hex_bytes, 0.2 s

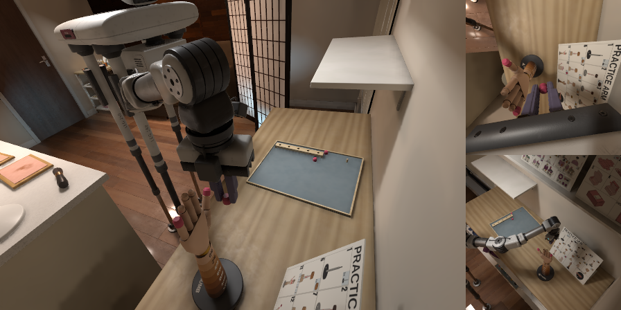R -53 293 272, 1 100 1, 96 -1 -29, 17. Base. Camera 680, -8 60 80, 99 14 0

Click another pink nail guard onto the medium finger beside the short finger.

6AD654735800800800FFF800800800
